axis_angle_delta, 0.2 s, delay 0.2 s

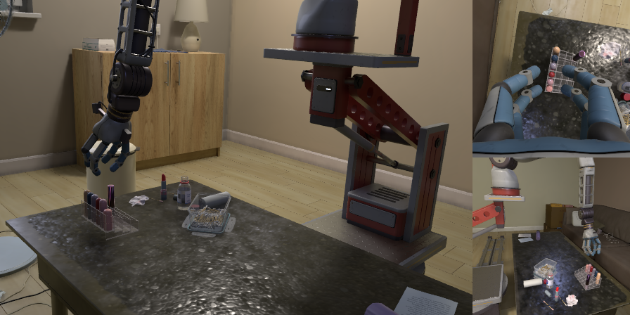R 766 -300 600, 10 -43 -90, -98 -20 -2, 33, tips 18 -25 147, 18 25 146, -18 24 147, -18 -24 147. Base. Camera 1303 753 938, -67 -69 -26, -73 69 5

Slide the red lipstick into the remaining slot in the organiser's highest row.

done
